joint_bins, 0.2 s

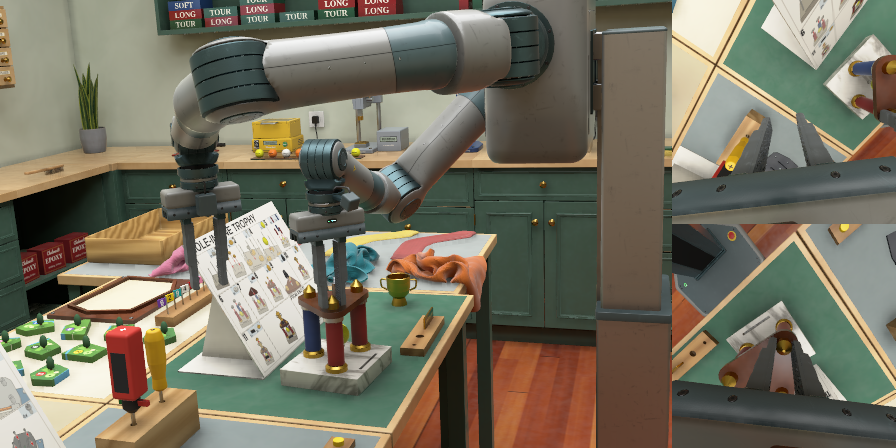R joints 42 -10 -71 97 -139 116 135, 399 182 172, 0 0 -100, 74 67 0, 24. L joints 89 50 -106 105 85 -74 9, 583 300 237, 0 0 -100, -73 -69 0, 39. Torso joints 874. Base. Camera -126 1547 642, 34 -91 -22, -94 -34 -6

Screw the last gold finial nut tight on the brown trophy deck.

133 130 123 128 135 124 143 0 128 128 128 128 128 128 128 77 128 128 128 128
